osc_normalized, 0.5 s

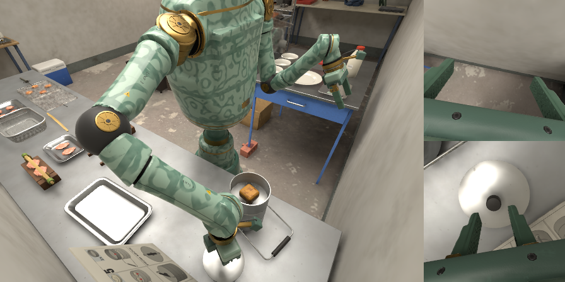R 343 -453 66, -1 1 -100, 87 -50 -2, 40. L 449 214 269, 57 1 -82, 0 -100 -1, 110. Base. Camera 481 -663 699, -46 60 -66, 81 59 -2

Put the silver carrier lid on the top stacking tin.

[0.012, 0.023, -0.226, 0.000, 0.000, 0.000, 0.28, 0.000, 0.000, 0.000, 0.000, 0.000, 0.000, -1.00, 0.000, 0.000, 0.000]
